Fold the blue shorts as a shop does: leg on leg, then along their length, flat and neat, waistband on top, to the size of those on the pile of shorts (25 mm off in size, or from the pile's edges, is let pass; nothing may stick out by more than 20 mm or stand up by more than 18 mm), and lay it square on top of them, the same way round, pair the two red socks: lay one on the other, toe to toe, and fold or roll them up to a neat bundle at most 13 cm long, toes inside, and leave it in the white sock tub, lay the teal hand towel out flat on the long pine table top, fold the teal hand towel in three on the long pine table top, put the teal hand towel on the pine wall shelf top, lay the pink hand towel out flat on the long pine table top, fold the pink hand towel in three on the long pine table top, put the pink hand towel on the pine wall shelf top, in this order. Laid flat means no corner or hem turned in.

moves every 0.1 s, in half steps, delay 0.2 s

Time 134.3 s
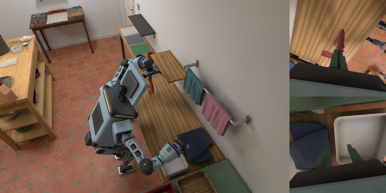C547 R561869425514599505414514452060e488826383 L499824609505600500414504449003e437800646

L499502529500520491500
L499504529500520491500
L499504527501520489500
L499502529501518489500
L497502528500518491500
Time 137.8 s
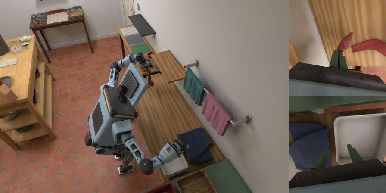C547 R561869425514599505414514452060e488826383 L499830646544589489413545522003e406817657

hold
hold
hold
hold
hold
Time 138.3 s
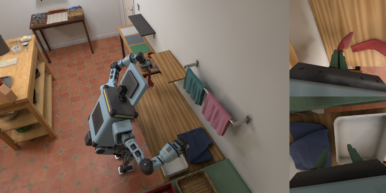C547 R561869425514599505414514452060e488826383 L499830646544589489413545522003e406817657

hold
hold
hold
hold
hold
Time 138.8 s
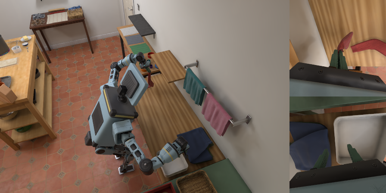C547 R561869425514599505414514452060e488826383 L499830646544589489413545522003e406817657

L500500509
L498502517
L497502523
L498502526501502498500
L498506521
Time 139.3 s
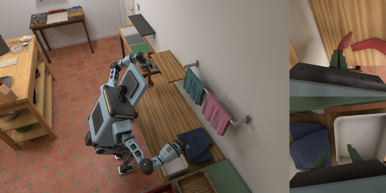C547 R561869425514599505414514452060e488826383 L499831650544589489414545522003e406817657

L500510513
L499516506
L498522504
L494522503
L489516503
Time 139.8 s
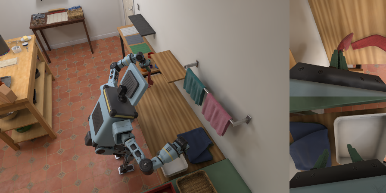C547 R561869425514599505414514452060e488826383 L498835653544589489414545523003e404818657

L480510503
L473508504
L473508504
L474510502
L476512503
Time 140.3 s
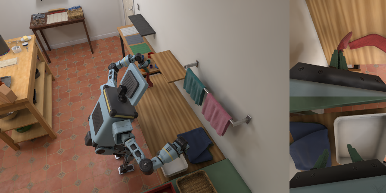C547 R561869425514599505414514452060e488826383 L493837654544589489414546523003e398820657

L480514503499500502500
L482516504
L482516504
L483516502
L481518501
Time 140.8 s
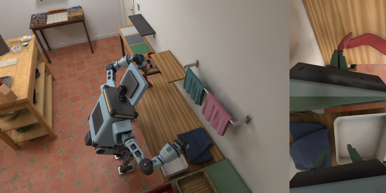C547 R561869425514599505414514452060e488826383 L487842655544589489414545522003e392822656

L483520502501500503500
L483520502
L484520501
L483520502
L483520502
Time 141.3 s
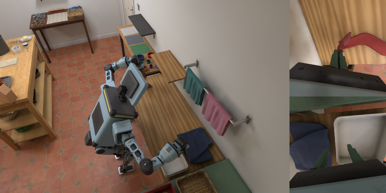C547 R561869425514599505414514452060e488826383 L483846655543590489413544522003e387823655

L486522502
L486522502501502503500
L483520502
L483520502
L483520502
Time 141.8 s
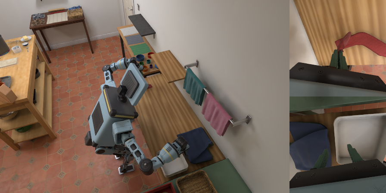C547 R561869425514599505414514452060e488826383 L478853656541590489413543523003e382824654

L483518502
L483518502
L483520502501500503500
L483520502
L483518502
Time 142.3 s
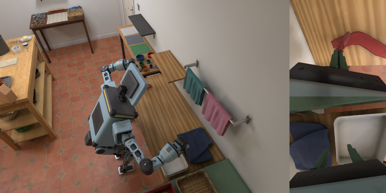C547 R561869425514599505414514452060e488826383 L474857657541591489412542523003e376824652

L483518502
L483518502
Re499500502 L483518502501500503500e485508494
L482518504
L483518502
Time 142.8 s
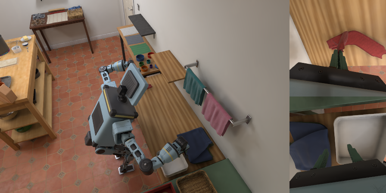C547 R561869425514599505414514452060e488826383 L469863657540591490412541523003e372825651

L481520501
L481518501501500503500
L483518502
L483518502
L486514502
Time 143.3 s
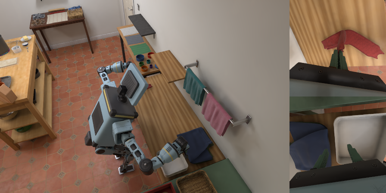C547 R561869425514599505414514452060e488826383 L464868658538592490411540523003e368825649

L490510502
L495506502
L497502501
hold
hold
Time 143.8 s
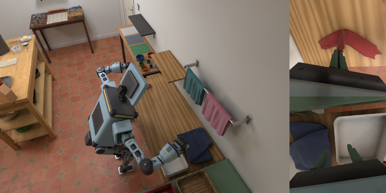C547 R561869425514599505414514452060e488826383 L462870658538592490411540523003e365825648

L496502500
L488504501501502503500
L481508501
L478510502501500503500
L476512503
L478514504501500503500
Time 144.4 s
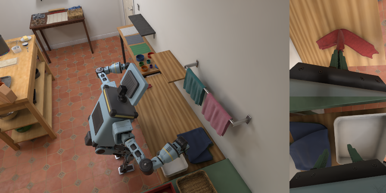C547 R561869425514599505414514452060e488826383 L458871659537592490411538523003e363825646

L478514502
L478514502501500503500e489506492
L481514501e490506493
L481514501501500503500e490502493
L480516503501500503500e492498494
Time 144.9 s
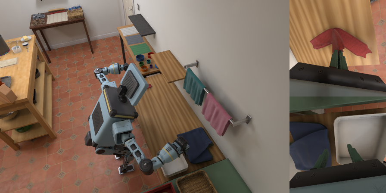C547 R561869425514599505414514452060e488826383 L452876660535593491410536523003e359826644

L483518502500500504500e489502494
L483518502502500505500
L483520502502502505500
L483520502502502505500
L485520503502500505500
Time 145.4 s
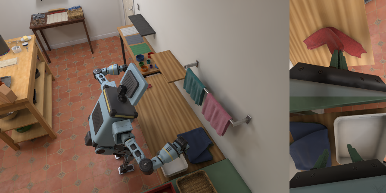C547 R561869425513599505414514452060e488826383 L448880660531595492408532524003e356826642

L485522503502500505500
L485522503502500505500
L486520502502500505500
L486522502501500507500
L486522502503500508500
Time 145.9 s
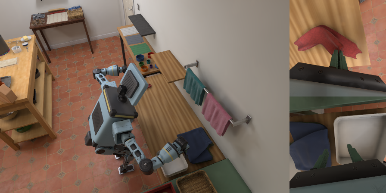C547 R561869425514599505414514452060e488826383 L444886661527596493407528524003e356825642

L487522502503500508500
L488522501502500510500
L490524502502500510500
L492520503503500508500
L493514501502500505500
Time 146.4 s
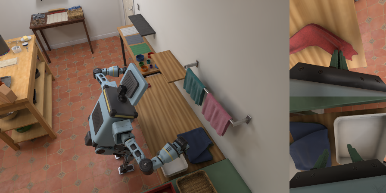C547 R561869425514599505414514452060e488826383 L440892662519598495405519524003e357824643

hold
L498502499
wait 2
L492500503501500503517
L485500503503500508537
L481498506503500511500
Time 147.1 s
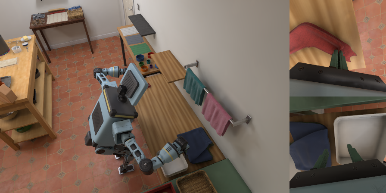C547 R561869425514599505414514452060e488826383 L439894662516599496404516524008e357824643

L479498505502500513535
L479496505504500514500e504504502
L482494504504500514500
L489488503502500513500
L495482502502500510500
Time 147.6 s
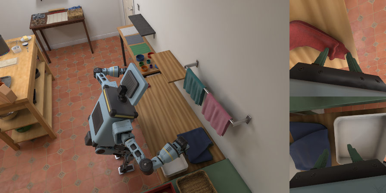C547 R561869425513599505414514452060e488826383 L434893663506600499403506525057e358824643

L501478498
L504476497
L503484499
hold
hold
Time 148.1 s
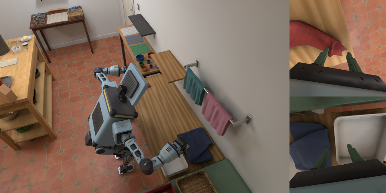C547 R561869425514599505414514452060e488826383 L433888663500600500403500525057e359823644

L502504501499506497497
L504508500498514495500
L504512500496520491494
L504516500495522488500
L503522499497518489500
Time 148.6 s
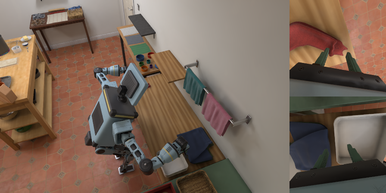C547 R561869425514599505414514452060e488826383 L434890663504600498406505534050e358823643

L504524497498510495500
L503522499499504497500
L503520499
L501512498
hold
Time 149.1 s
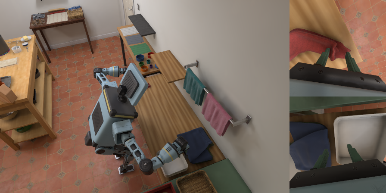C547 R561869425514599505414514452060e488826383 L435895663509599496410510542050e358823643

hold
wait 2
L500502500
L500506500
L500506500
L502504501
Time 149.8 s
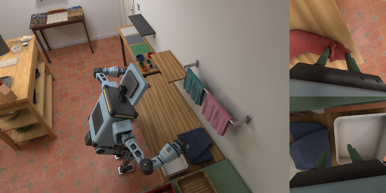C547 R561869425514599505414514452060e488826383 L435897663509599496410510542050e358823643

L502506501
hold
L500504500
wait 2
L503506499500500500493
L504504500
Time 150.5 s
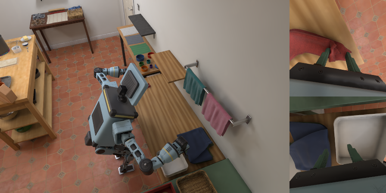C547 R561869425514599505414514452060e488826383 L435897663509600496410510542050e358823643

L505504498499500497489
L506504497499500497500
L506502497500500500494
L508502497
L506502497500500500494
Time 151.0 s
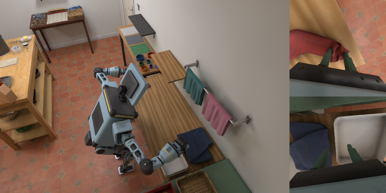C547 R561869425514599505414514452060e488826383 L436897662509600496410510542031e359823644

L506502497
L506502497499500497493
L506500497
L505500498500500500494
L507502499
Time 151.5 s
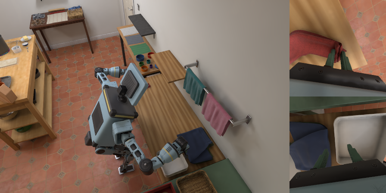C547 R561869425514599505414514452060e488826383 L438897661510599496410510542018e360823644

L505502498500500500496
L506502497
L506502497
L506502497
L504504497
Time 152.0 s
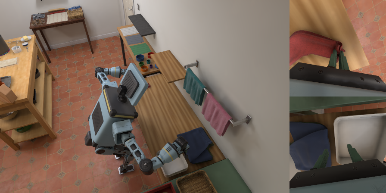C547 R561869425514599505414514452060e488826383 L439897661509599496410510542008e361824645

L503504499
hold
hold
L500506500
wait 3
L501496498501500503500
L503492499502498505500
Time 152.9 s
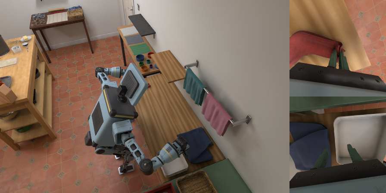C547 R561869425514599505414514452060e488826383 L440897660510599496410510542008e362824646

L505486498502498505500
L506478497502498505500
L507476495503496506500
L510478494504494509500
L512482495503494511500
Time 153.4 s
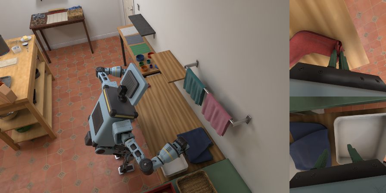C547 R561869425514599505414514452060e488826383 L441893660504600498408505540008e364824647

L514482494502492513500
L515484492502490513500
L518484491504492514500
L518484491504492514500
L520484492504492514500
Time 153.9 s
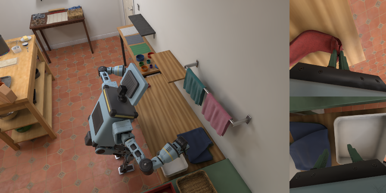C547 R561869425514599505414514452060e488826383 L445888658494600501406494534008e372824651

L520488492504492514500
L520492492504492514500
L521496495504490514500
L520498497504490514500
L520502497503492515500
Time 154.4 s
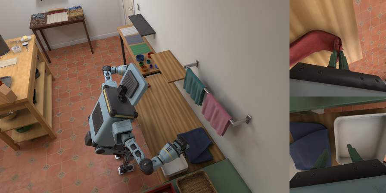C547 R561869425514599505414514452060e488826383 L450885656482598504405481526008e384826655

L520504497503492515500
L522504498503492515495
L522504498502492514500
L522506498502492514500
L522508498502492517500
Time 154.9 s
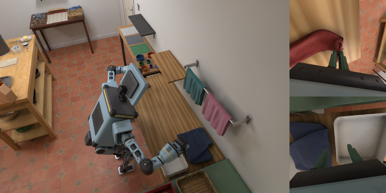C547 R561869425514599505414514452060e488826383 L456886655468595505407467517006e397828657

L521508500502492517500
L521508500503492515500
L519508499503492515500
L516510499502494514500
L516514499502496514500e543500495
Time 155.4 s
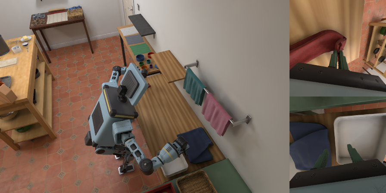C547 R561869425514599505414514452060e488826383 L461888654454589504412454510006e411831657

L516516499502496514500e541500495
L513514500501496512500e537500494
L509512500502496510500e530498495
hold
hold
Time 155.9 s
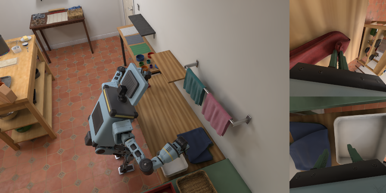C547 R561869425514599505414514452060e488826383 L465892654443582503418443505006e421831655

hold
hold
hold
L499500502
hold
hold
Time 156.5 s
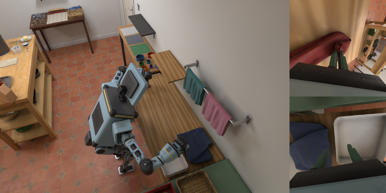C547 R561869425514599505414514452060e488826383 L466892654442582503418442505006e421831655

hold
L504502497500496500500
L505504494499494497500
L507504495499494497500e500492500
L507504495499494497500e507488499
L508502493501492498500
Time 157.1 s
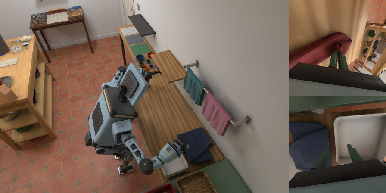C547 R561869425514599505414514452060e488826383 L466892654444583501417444502006e422831655

L505504494499492497500
L502504496499496497500
hold
hold
hold
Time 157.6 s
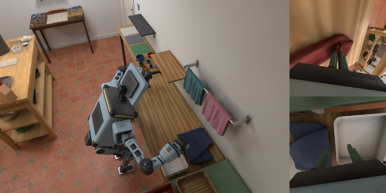C547 R561869425514599505414514452060e488826383 L468893653446584498416446499006e422830655

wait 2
L504498502502500501512
L505494503503500499526
L506492501503500490500
L506492501500500482507
L505490503500500478500
L507490504500500478500
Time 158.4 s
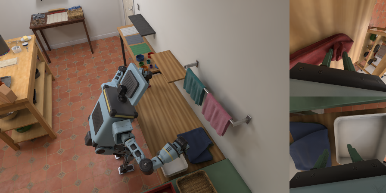C547 R561869425514599505414514452060e488826383 L469892653451587500413451498035e419829656

L510484503501498480500
L512478502500496482504
L518470505501492480500
L523468508501490476500
L527476509503486477500
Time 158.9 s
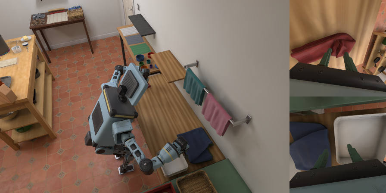C547 R561869425514599505414514452060e488826383 L471887654467594499406467496039e412827657

L528486510504484480503
L530494511503480481500
L531496514503478481500
L531498514505478482500
L533498515504478484500
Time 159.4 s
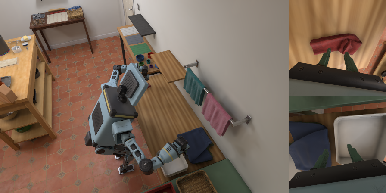C547 R561869425514599505414514452060e488826383 L480882657489599498403489478042e409826657

L527500512503482486500
L522500509503486490503
L511500506503492495500
hold
L500500500
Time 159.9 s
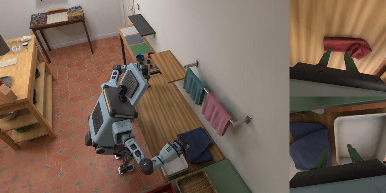C547 R561869425514599505414514452060e488826383 L486882659499600500407500464045e409827657

hold
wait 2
R494486503499492497500 L488496496499504497500
R486470506498484495500 L475494491500510496500
R475454509497478492500 L464492488500514496500
R470446514497474492500 L456494486501518494500
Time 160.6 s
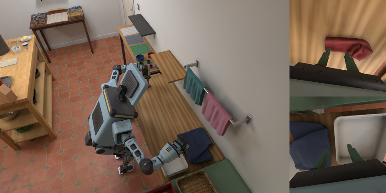C547 R560867426515599505416515448060e487825382 L485882659501600500406501466045e406826657

R468444517496470491500 L453496487499518493500
R466446518497468489500 L455496487499518493500
R465452520497468492500 L457498487499520493500
R464456522497470492500 L459498488499520493500
R464458522495472488500 L463500489499516493500
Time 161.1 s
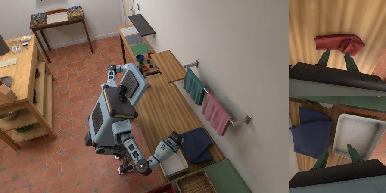C547 R550851431522597507437520425060e482823380 L472880655508600500402508484045e390826656

R460462524493472487500 L464502490500512491500
R461464527493470487500 L464506490502512492500
R460466529495470488500 L464508490502512492500e452504484
R456468531495472488500e498502499 L469512490501510494500e453506482
R455468533493472487500e496494498 L470514493500510491500e456504481
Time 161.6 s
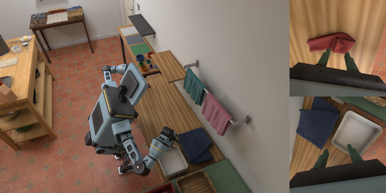C547 R541842437531595509460522411060e479822378 L463881653515599499401515496045e376825652

R455470535493470487500 L471514494500512491500
R454476537492472489500 L471516494502512492500
R461484531494478490500 L478516495501508494500
R472488524497482494500 L486512497500506496500
R484494514499490497500 L492508498
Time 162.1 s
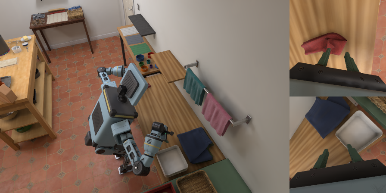C547 R529834447539591512487519403060e479821378 L455885651523597498403523506045e365825647

hold
L500500500
hold
hold
L502510501
L504520500
